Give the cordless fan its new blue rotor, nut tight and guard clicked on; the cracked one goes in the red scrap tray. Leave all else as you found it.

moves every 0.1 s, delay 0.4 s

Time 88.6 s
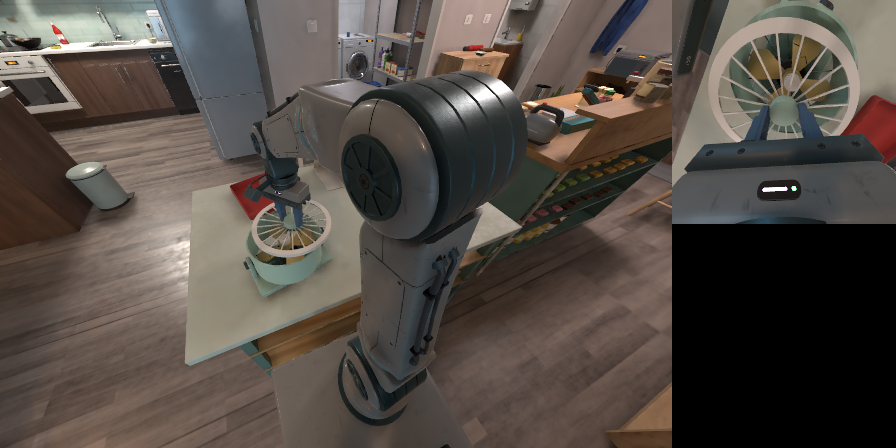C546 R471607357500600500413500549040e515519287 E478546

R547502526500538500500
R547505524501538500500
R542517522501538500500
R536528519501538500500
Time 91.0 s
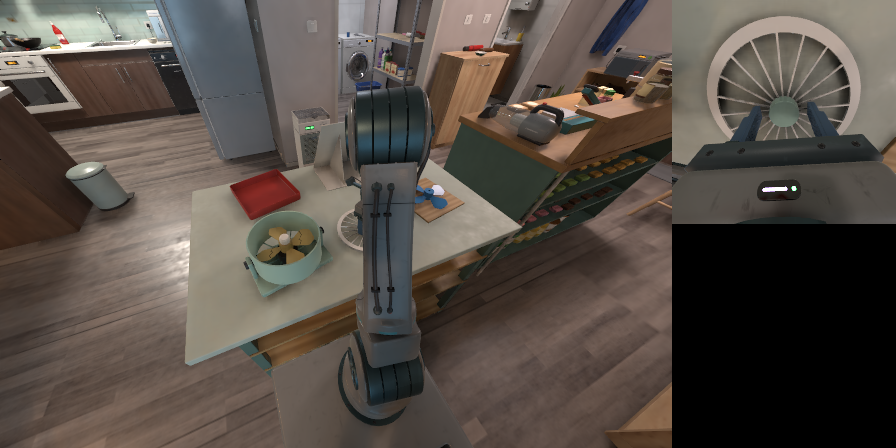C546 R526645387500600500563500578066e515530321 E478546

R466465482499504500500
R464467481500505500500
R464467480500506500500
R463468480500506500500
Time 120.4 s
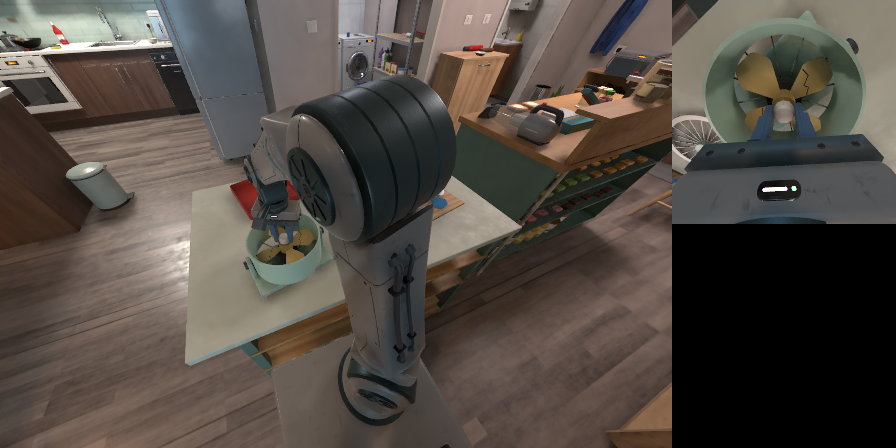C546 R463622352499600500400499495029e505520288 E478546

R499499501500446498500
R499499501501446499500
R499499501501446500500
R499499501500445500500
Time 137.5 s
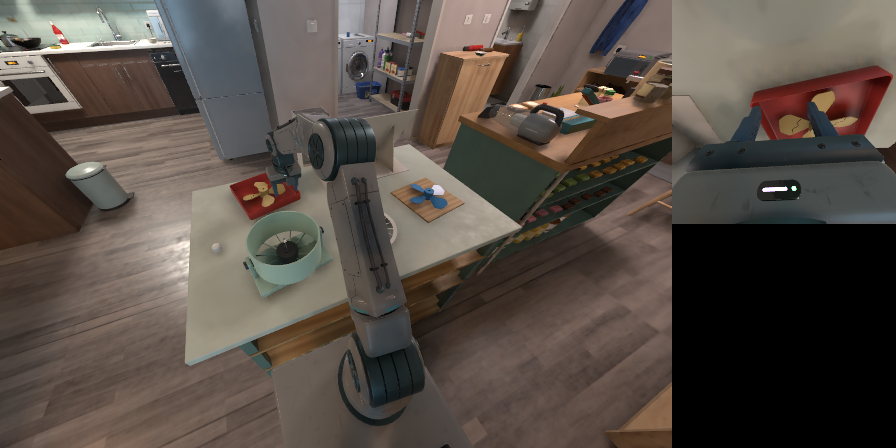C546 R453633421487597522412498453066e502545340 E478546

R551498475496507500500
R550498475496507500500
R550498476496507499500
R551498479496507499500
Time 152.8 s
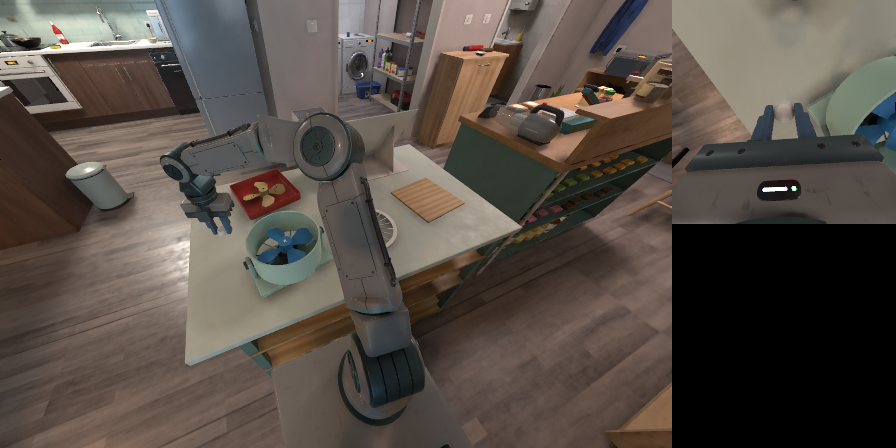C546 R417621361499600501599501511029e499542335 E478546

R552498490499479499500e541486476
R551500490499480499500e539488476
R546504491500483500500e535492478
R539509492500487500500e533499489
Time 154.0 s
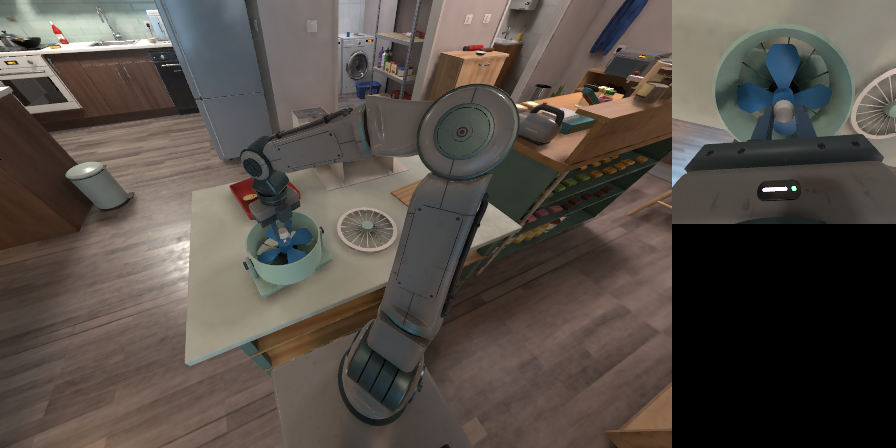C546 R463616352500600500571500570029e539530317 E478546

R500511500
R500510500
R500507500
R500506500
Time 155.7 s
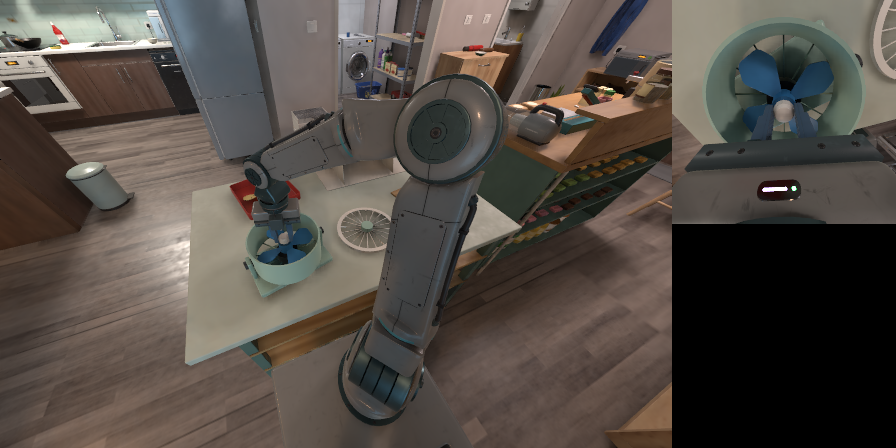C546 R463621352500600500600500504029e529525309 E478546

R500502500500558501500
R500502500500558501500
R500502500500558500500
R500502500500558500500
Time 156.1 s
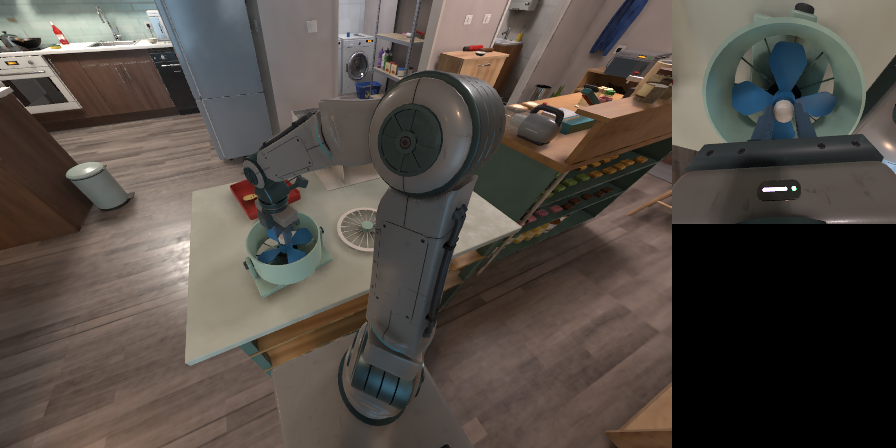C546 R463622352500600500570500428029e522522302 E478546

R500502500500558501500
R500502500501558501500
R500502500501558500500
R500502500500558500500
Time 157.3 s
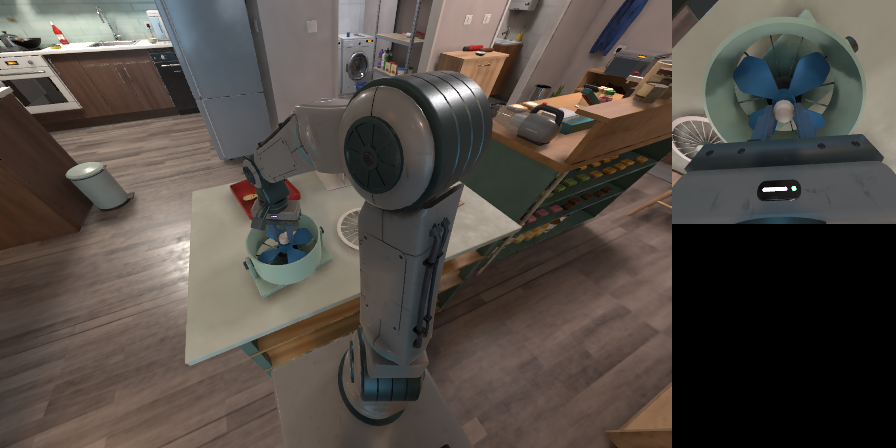C546 R463622352500600500401500517029e515521296 E478546

R500502499501558501500
R500502499501558501500
R500502499501555501500
R500502499501537501500
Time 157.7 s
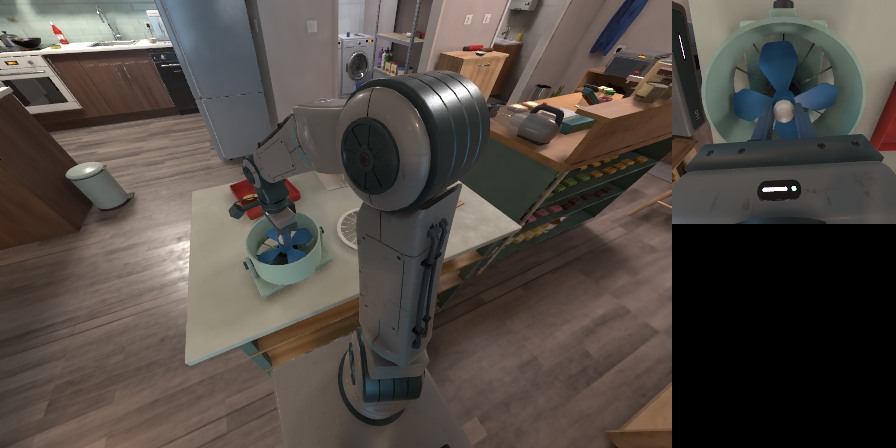C546 R463622352501600500447500585029e514521295 E478546

R500502499500518500500
R500502499500508500500
R500502499500505500500
R500502499500505500500
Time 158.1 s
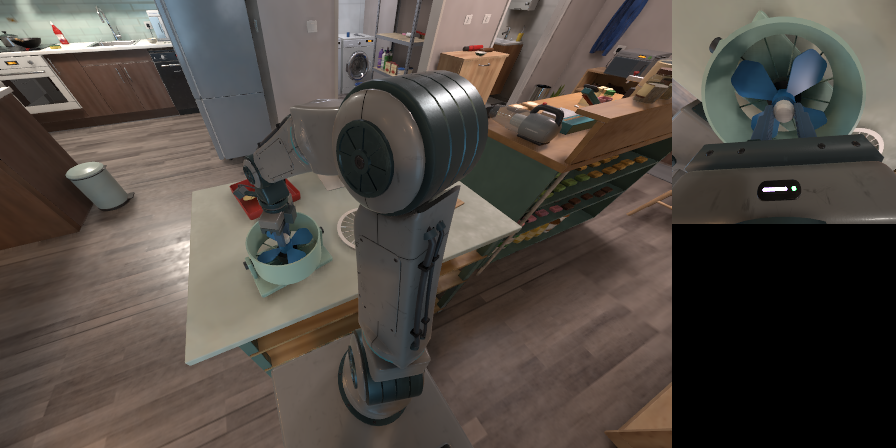C546 R463622352500600500525500597029e513520294 E478546

R500502499500505500500
R500502499500505500500
R500502499500505500500
R500502499500505500500
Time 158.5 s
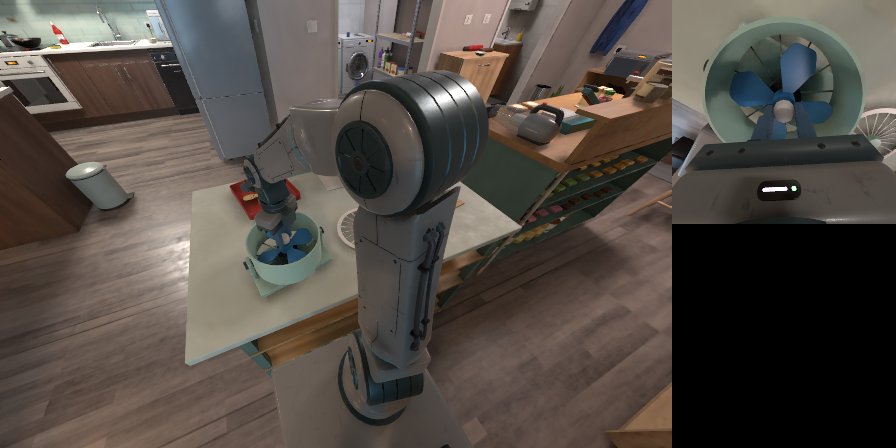C546 R463622352500600500543500590029e513520294 E478546

R500502499500505500500
R500502499500505500500
R500502499500506500500
R500502499500506500500
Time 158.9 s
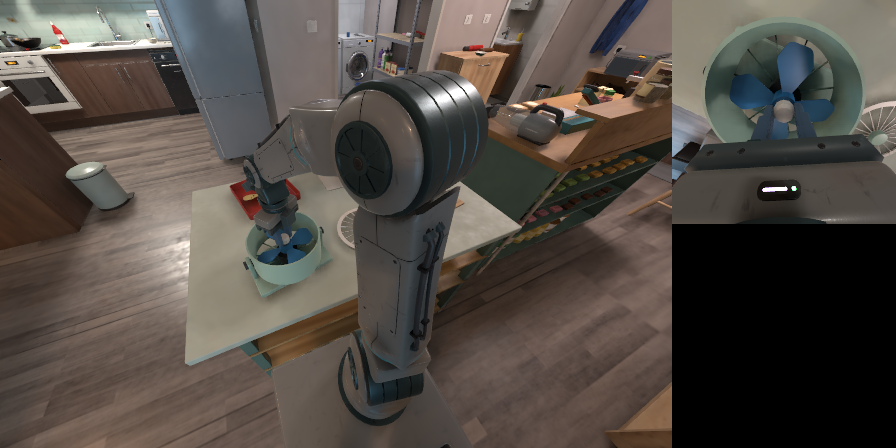C546 R463622352500600500549500587029e513520294 E478546

R500502499500505500500
R500502499500505500500
R500502499500505500500
R500502499500505500500
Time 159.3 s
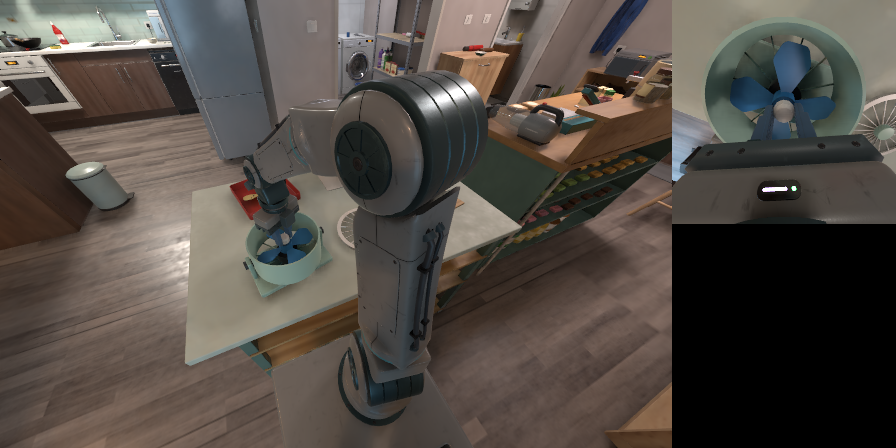C546 R463622352500600500555500583029e513520294 E478546

R500501499500505500500
R500502499500505500500
R500503499500505500500
R500503499500505500500
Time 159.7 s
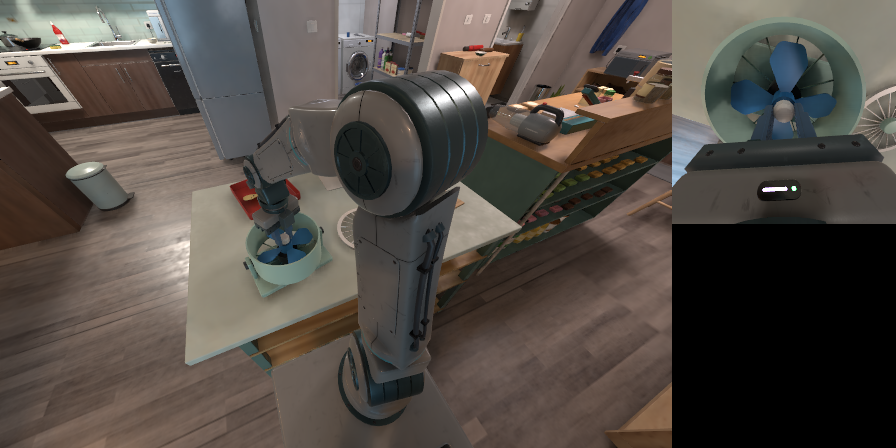C546 R463622352500600500562500579029e513520294 E478546

R500502499500505500500
R500502499500504500500
R500502499500503500500
hold
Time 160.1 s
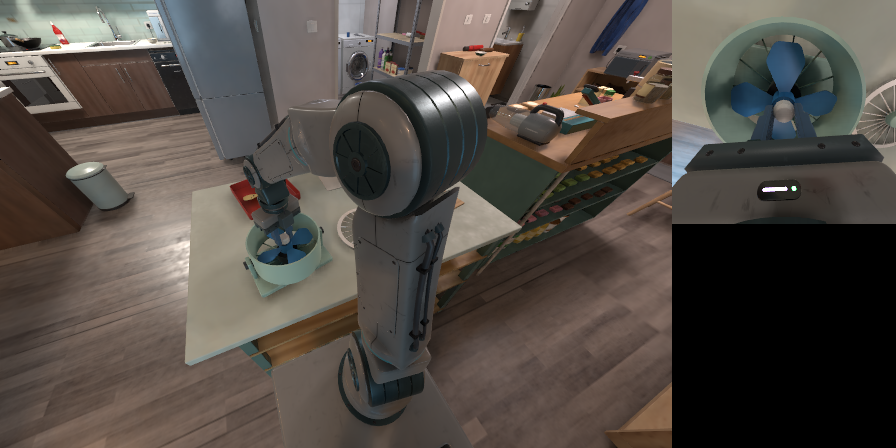C546 R463622352500600500567500574029e512520294 E478546

hold
hold
R500502499500500500515
hold
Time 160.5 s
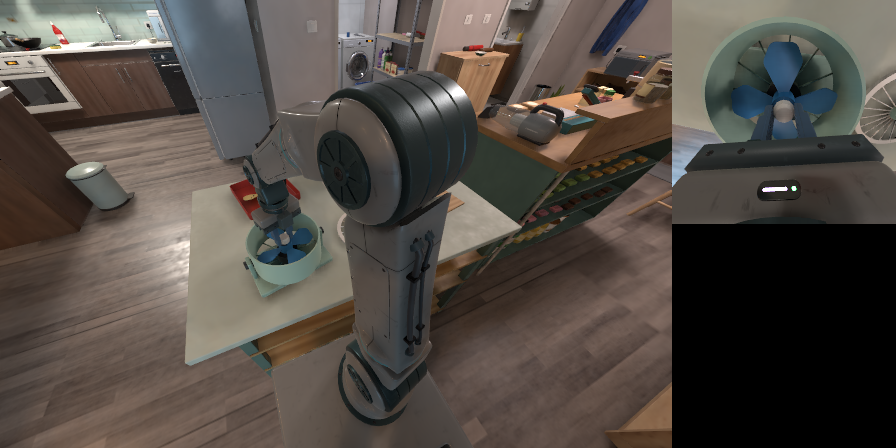C546 R463622352500600500571500570029e509520291 E478546

hold
hold
R500499500500491500500
R500499501500470500500
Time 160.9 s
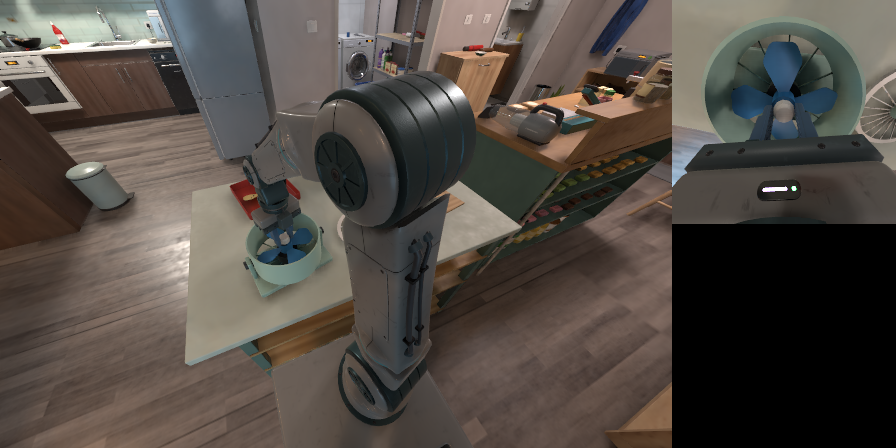C546 R463622352500600500571500570044e509520291 E478546

R500499501500452499500
R500499500499444499500
R500499500499442499500
R500500500500442500500
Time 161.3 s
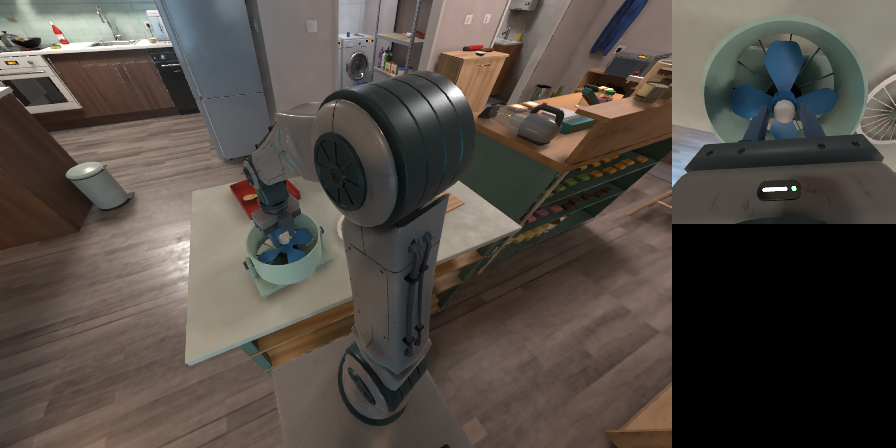C546 R463622352500600500568500573044e509520291 E478546

R500500500500443500500
R500500500500443499500
R500500500499443499500
R500500500499443499500
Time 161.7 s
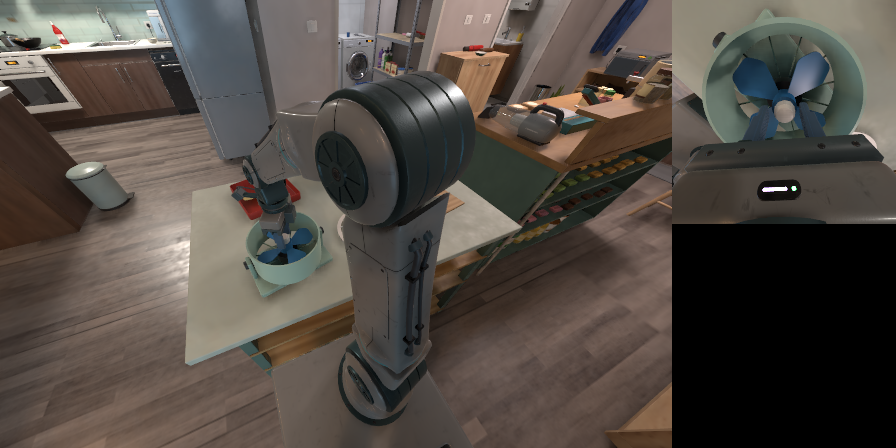C546 R463622352500600500499500600044e509520291 E478546

R500500500500442500500
R501500500500442500500
R501500500499443499500
R500500500499443499500
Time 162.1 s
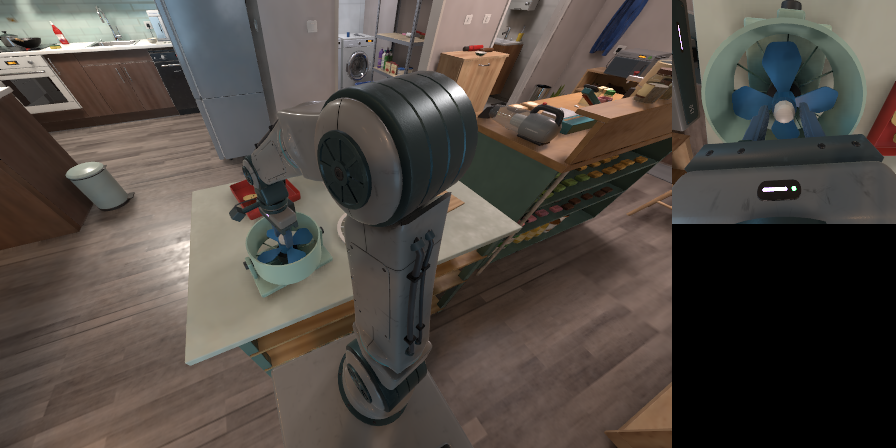C546 R463622352500600500425500566044e510520292 E478546

R499500500500443500500
R500500500500443500500
R501500500500443499500
R500500500500442499500
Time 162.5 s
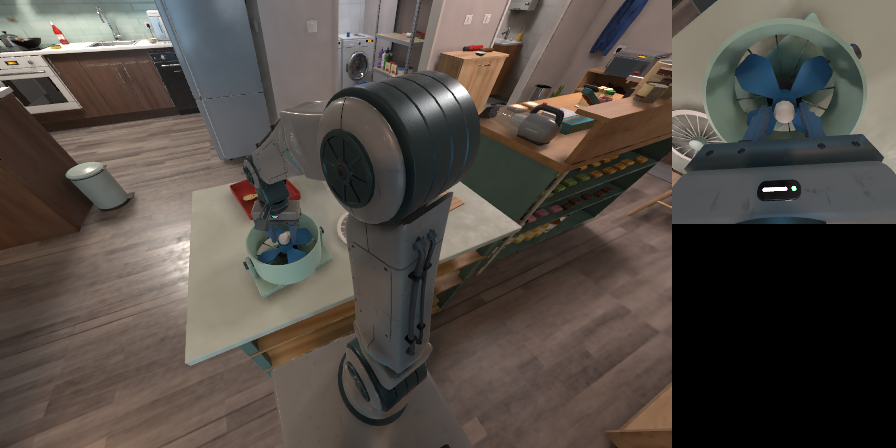C546 R463622352500600500401500489044e510520292 E478546

R500500500500442500500
R500500500500443500500
R500500500500443499500
R500500500500443499500
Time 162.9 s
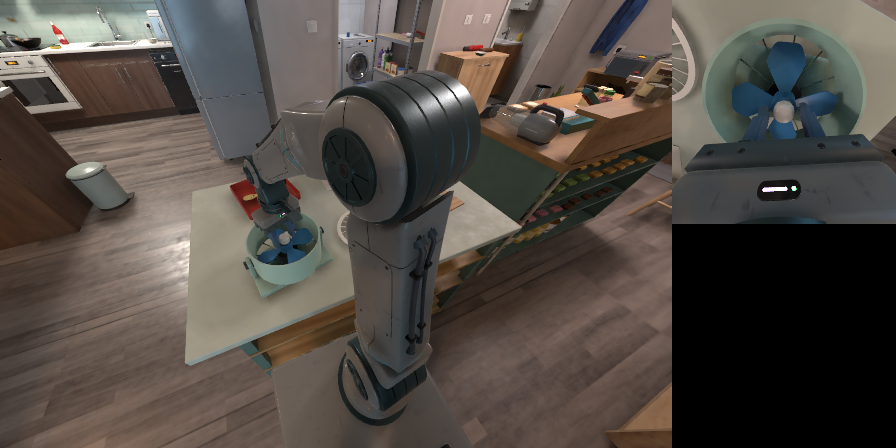C546 R463622352500600500442500419044e511520292 E478546

R500500500500443499500
R501500500500442499500
R500500500500442499500
R500500500499443500500
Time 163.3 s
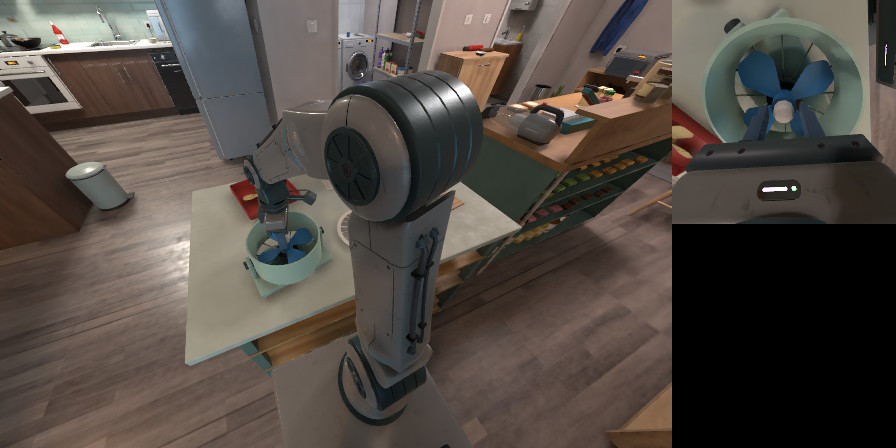C546 R463622352500600500522500402044e511520292 E478546

R500500500499443500500
R500500500500443500500
R500500500500450500500
R500500500500469500500
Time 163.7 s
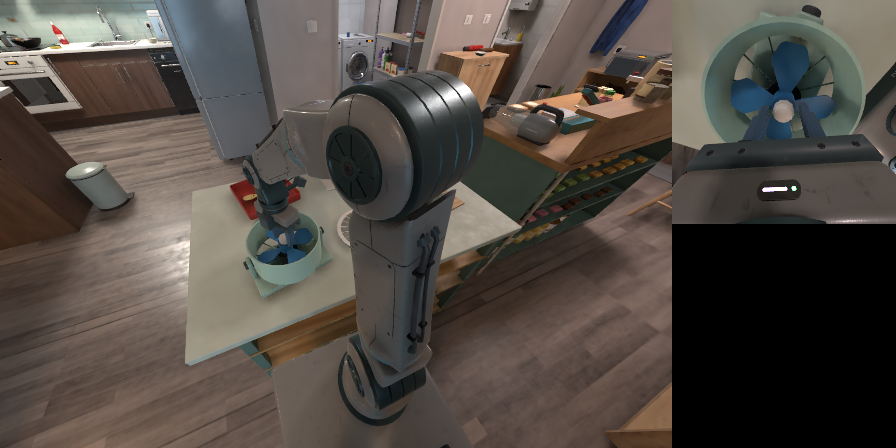C546 R463622352500600501587500451044e511520293 E478546

R500500500500486500500
R500500500500494500500
R500500500500495500500e497500498
R500500500500494500500
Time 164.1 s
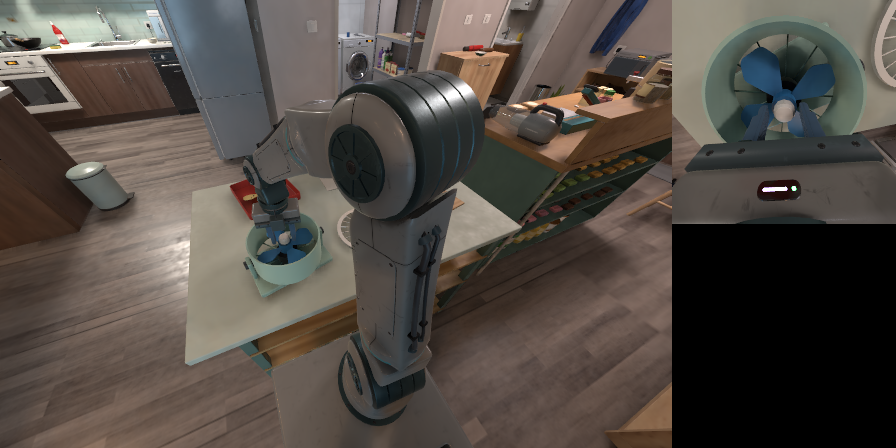C546 R463622352500600500596500528044e512520293 E478546

R500500500500494500500
R501500500500494500500
R500500500500494500500
R500500500500494500500
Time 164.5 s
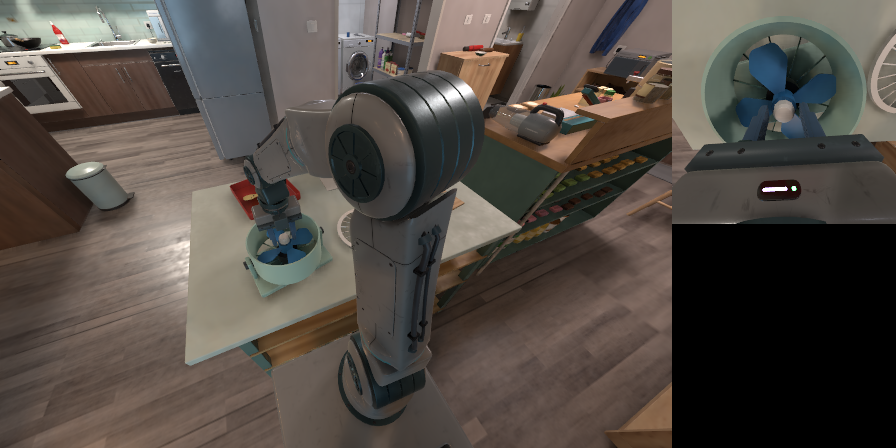C546 R463622352500600500590500543044e511520293 E478546

R500501500500495499500e504501505
R500501500500495499500e509501509
R501500501500494500500e513501511
R500499500500494501500e514501510
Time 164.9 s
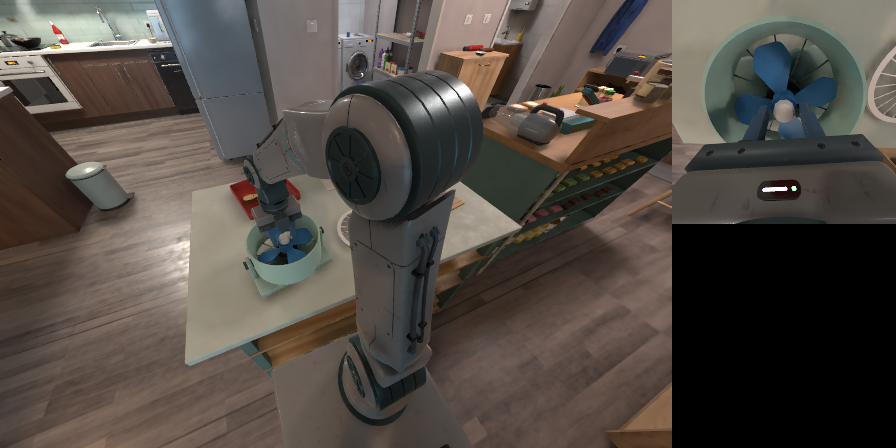C546 R463622352500600500586500551044e511520293 E478546

R500499500500494501500e513501510
R500499500500494500500e511502510
R500499500500494500500e511502510
R500500500500494500500e510503510
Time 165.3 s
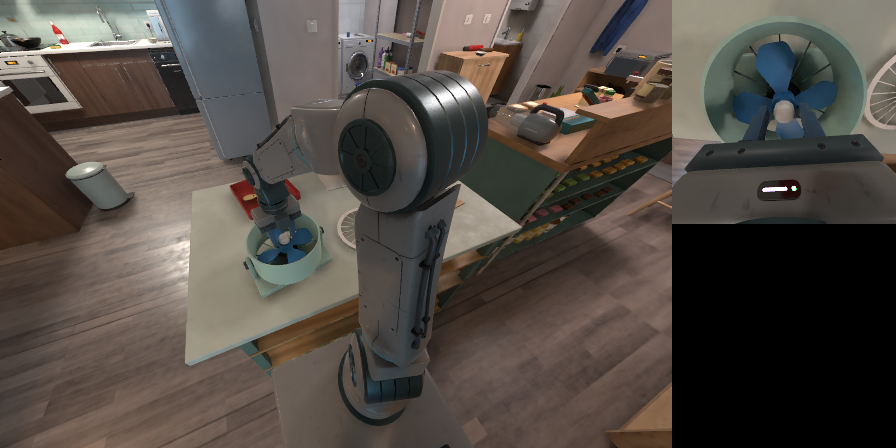C546 R463622352501600500582499558044e514521296 E478546

R500500500500494500500e510503509
R500500500500495500500
Re505501505
hold
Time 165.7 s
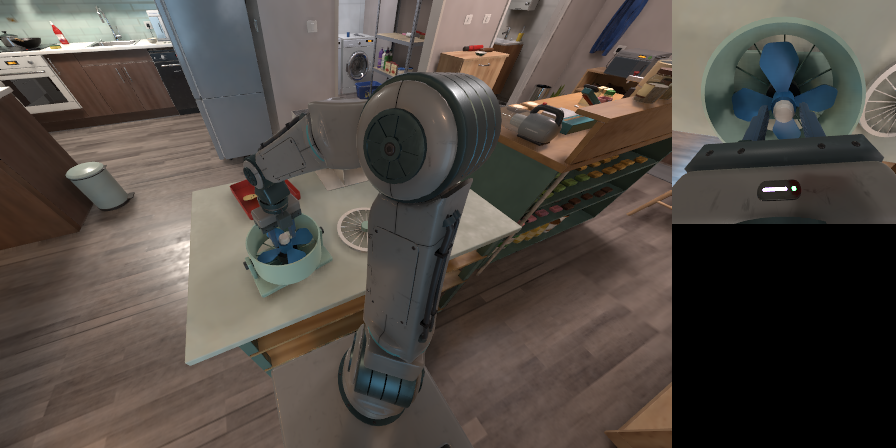C546 R463622352500600500576500565044e520521300 E478546

R500500500
hold
R500500500500500500460
R500500500500500500460
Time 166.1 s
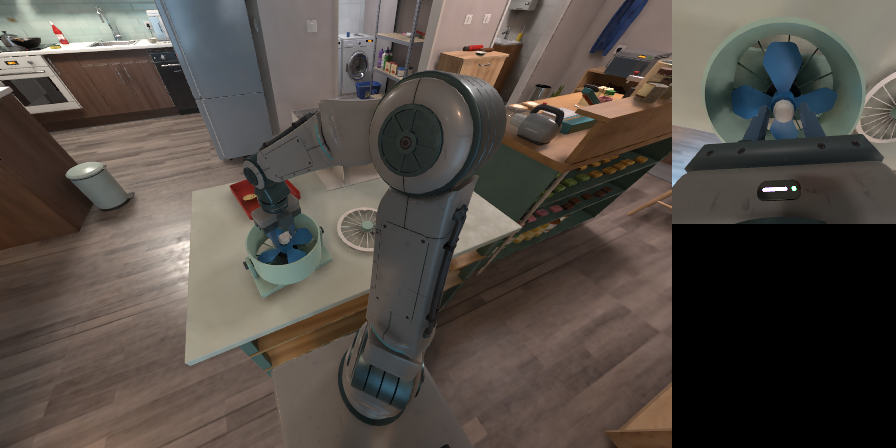C546 R463622352500600500572499570044e523522302 E478546

R500500500500500500464
hold
R500500500500507500500
R500500500500527501500
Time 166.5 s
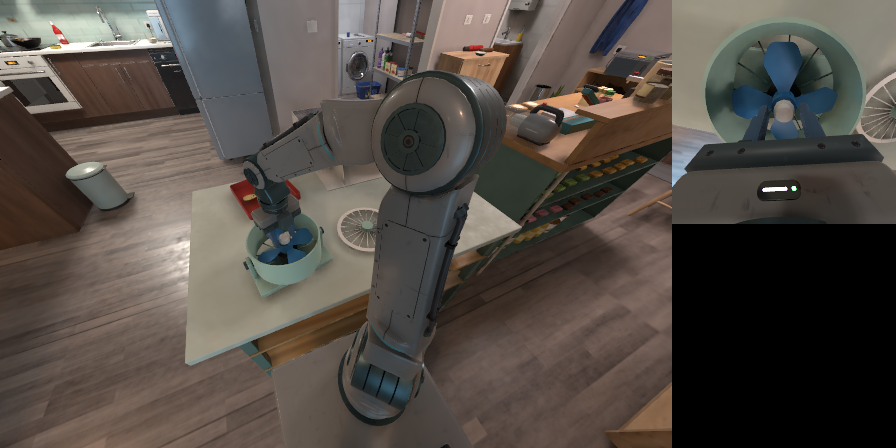C546 R463622352500600500572500570035e523522303 E478546

R500500500500547501500
R500500500500556501500
R500500500500557501500
R500500500500557501500
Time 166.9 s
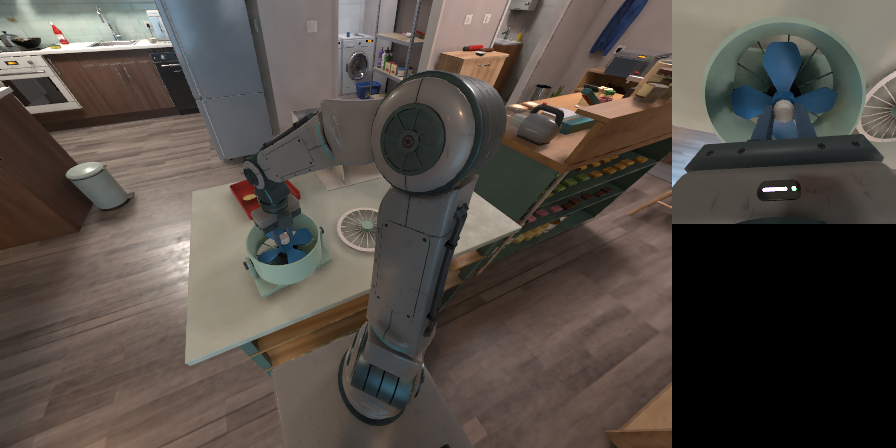C546 R463622352500600500574500567029e523522303 E478546

R500500500500557501500
R500500500500558501500
R500500500500558501500
R500500500500557501500
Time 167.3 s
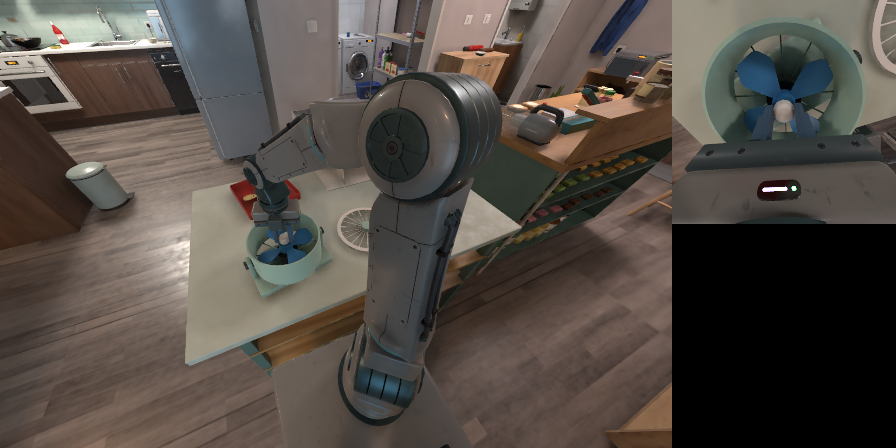C546 R463622352500600500600500499029e519521299 E478546

R500500500501557501500
R500500500501557501500
R500500500501557501500
R500500500501558501500
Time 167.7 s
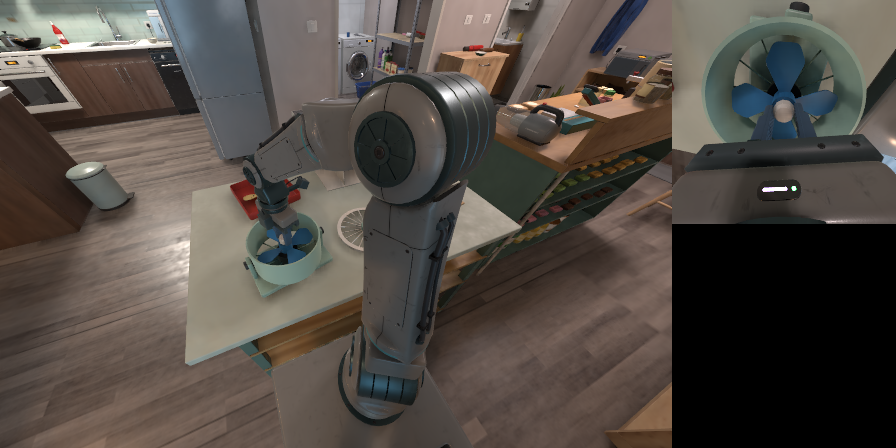C546 R463622352501600500566499425029e517521298 E478546

R500500500501558501500
R501500499501557500500
R501500499500557500500
R500500499500557500500
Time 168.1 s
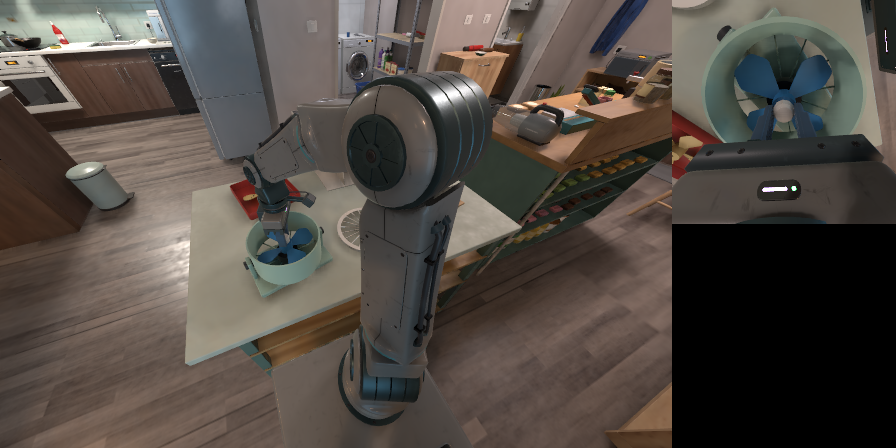C546 R463622352500600500489500401029e515521296 E478546

R500500499500558500500
R500500499500558500500
R500500499500557500500
R500500499501557500500
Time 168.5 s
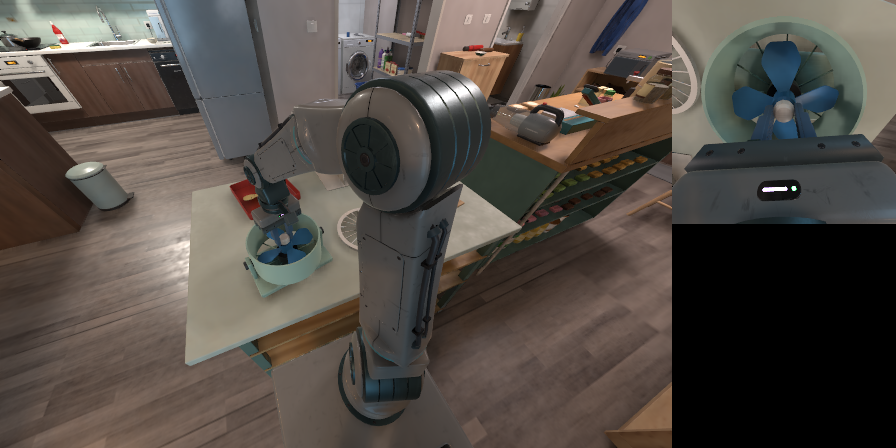C546 R463622352500600500419500442029e514521295 E478546

R500500499501557500500
R500500499500557501500
R500500499500557501500
R500500499501558501500
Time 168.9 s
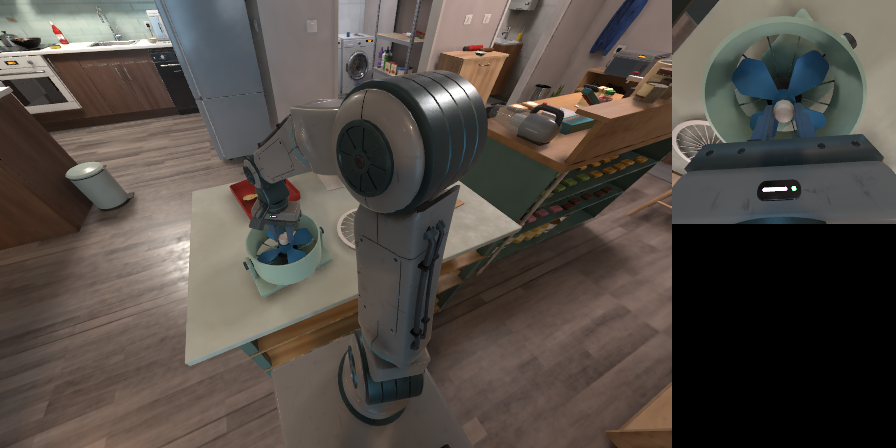C546 R463622352500600500402500522029e513520295 E478546

R500500499501558501500e502500500
R500500499501557501500
R500500500501551501500
R500500500501532500500
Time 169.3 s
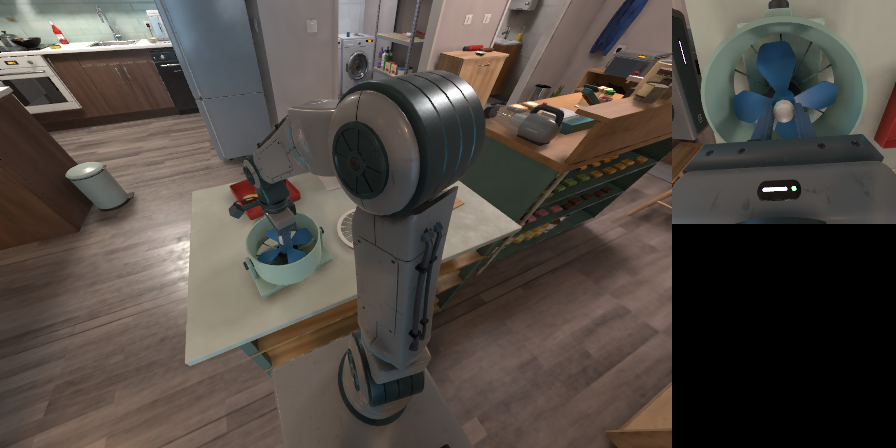C546 R463622352500600500450500587029e513520294 E478546

R500500500501514500500
R500500500501506500500
R500500500501505500500
R500500500501505500500
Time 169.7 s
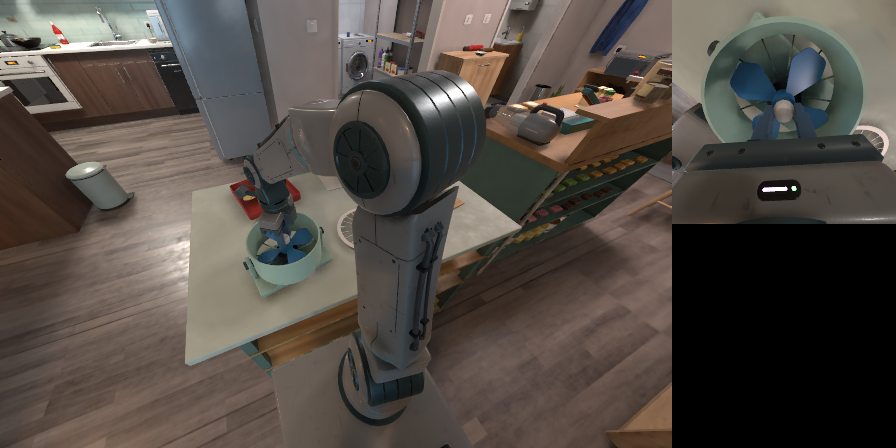C546 R463622352500600500529500596029e513520294 E478546

R500500500501505500500
R500500500501505500500
R500500500501505500500
R500500500501506500500
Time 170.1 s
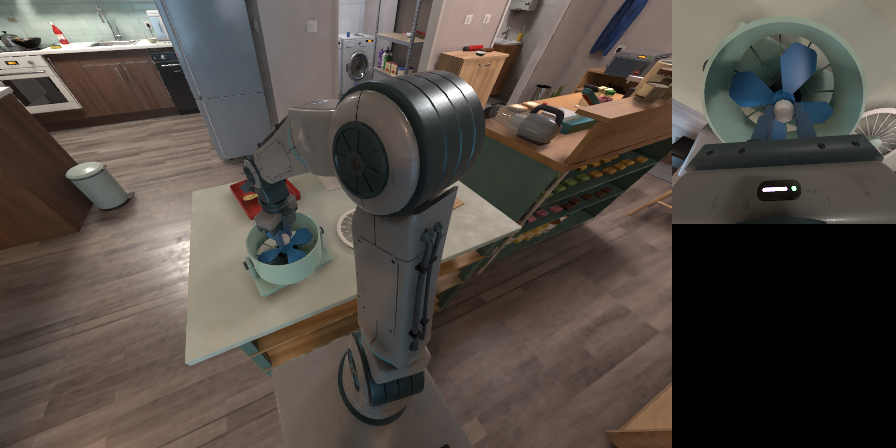C546 R463622352500600500543500590029e513520294 E478546

R500500500501506500500
R500500500501505500500
R500500500501505500500
R500500500501505500500
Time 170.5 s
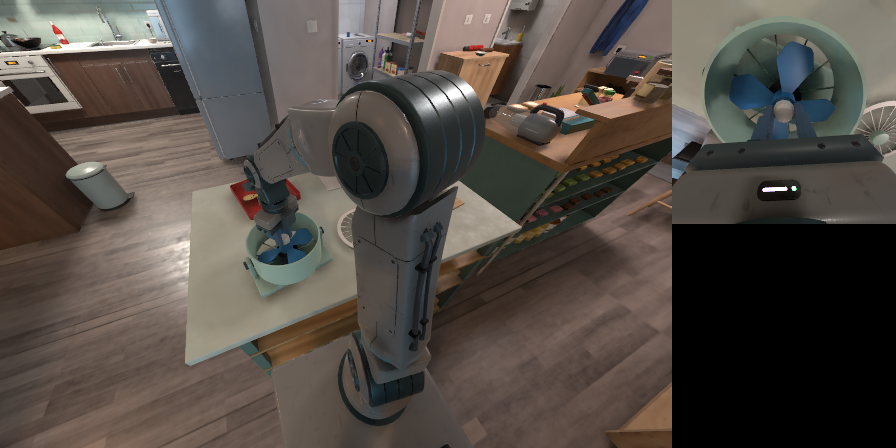C546 R463622352500600500550500587029e513520294 E478546

R500500500501505500500
R500500500501505500500
R500500500501505500500
R500500500501505500500
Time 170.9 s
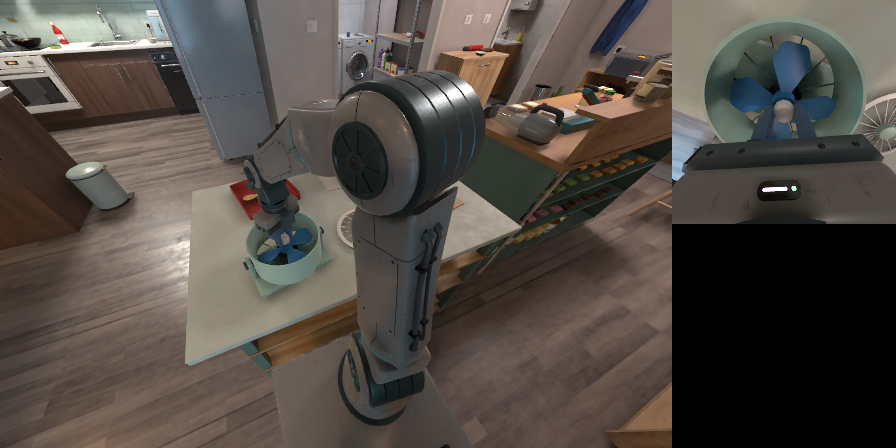C546 R463622352500600500556500583029e512520294 E478546

R500500500500505500500
R500501500500506499500
R500502499500505499500
R500501499500505499500
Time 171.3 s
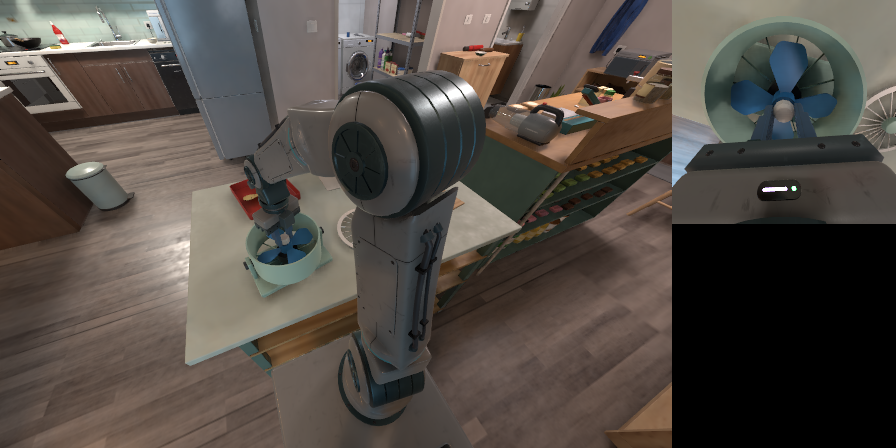C546 R463622352500600500562500578029e512520294 E478546

R500500500501505499500
hold
hold
hold
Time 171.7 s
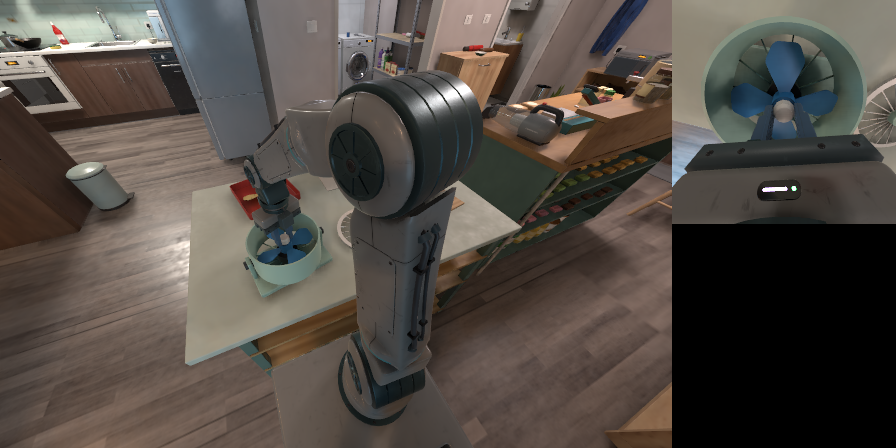C546 R463622352500600500568501573029e511520293 E478546

R500500500501500500515
hold
hold
hold
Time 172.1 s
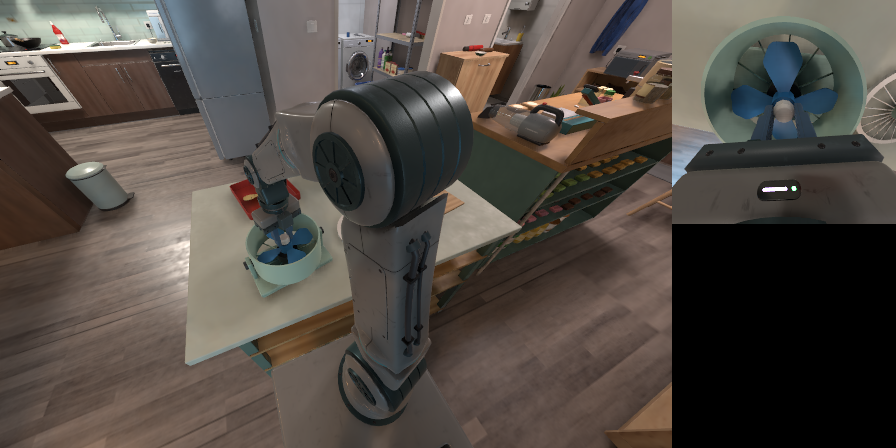C546 R463622352500600500571500570029e509520291 E478546

R500500500500495499500
R500500500499474499500
R500500500499454500500
R501500500500445500500
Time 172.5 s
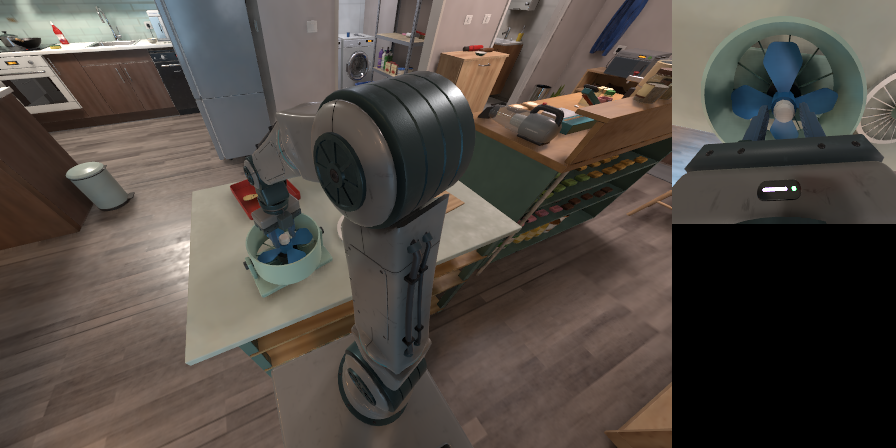C546 R463622352500600500571500570044e509520291 E478546

R501500500500443500500
R500500500500442499500
R500500500500443499500
R500500500500443499500
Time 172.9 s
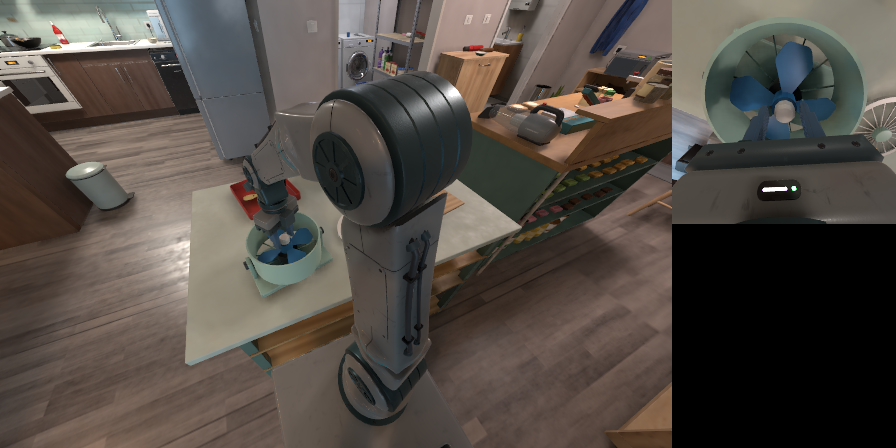C546 R463622352500600500543500590044e509520291 E478546

R500500500499443500500
R500500500499442500500
R500500500500442499500
R500500500500443499500
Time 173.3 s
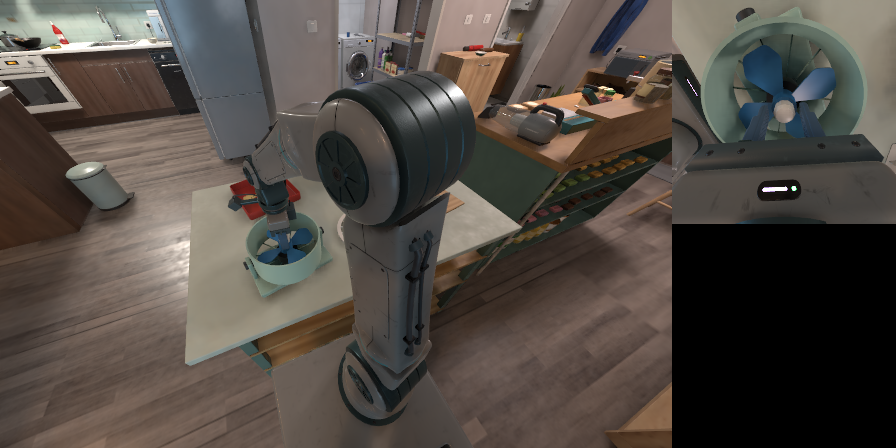C546 R463622352500600500462500593044e510520291 E478546

R500500500499443499500
R500500500499443500500
R500500500500443500500
R500500500500443500500
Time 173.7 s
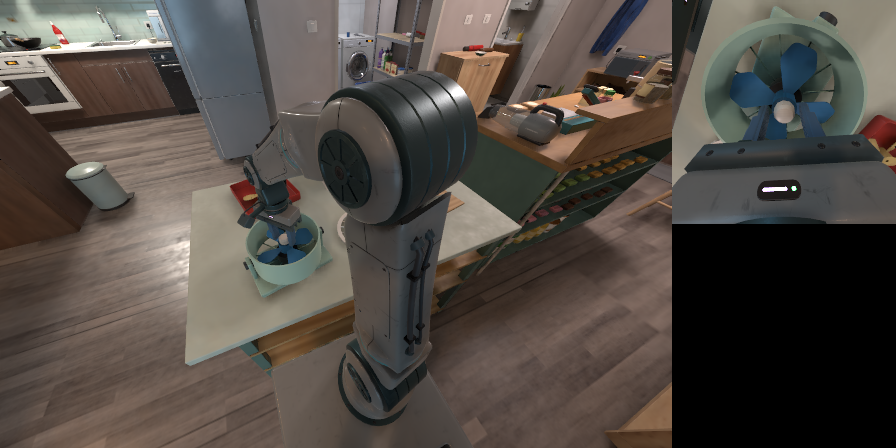C546 R463622352500600500406500534044e510520292 E478546

R500500500500442499500
R500500500500442499500
R500500500500443499500
R501500500500443500500
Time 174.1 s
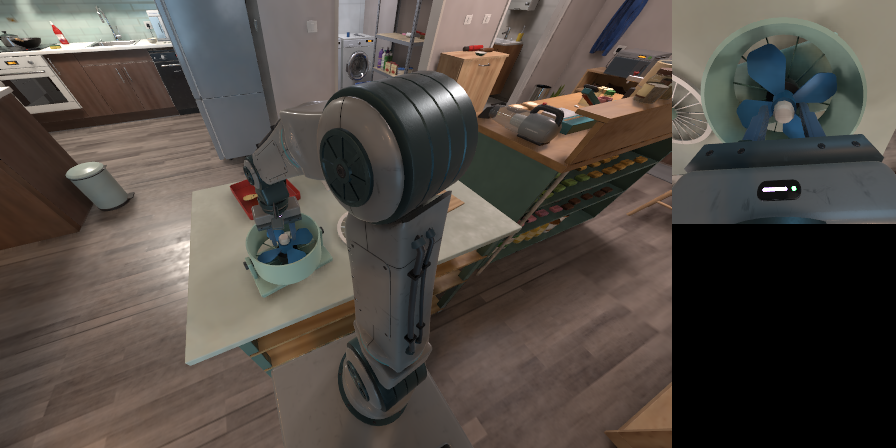C546 R463622352500600500412500453044e510520292 E478546

R500500500499443500500
R500500500500443499500
R500500500500442499500
R501500500500442500500
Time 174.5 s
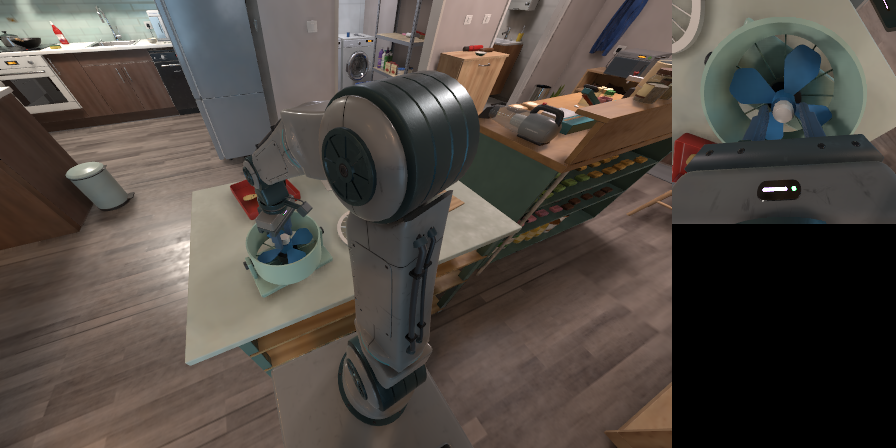C546 R463622352500600500476500403044e511520292 E478546

R500500500500443500500
R500500500500443499500
R500499500500443499500
R500500501500443500500
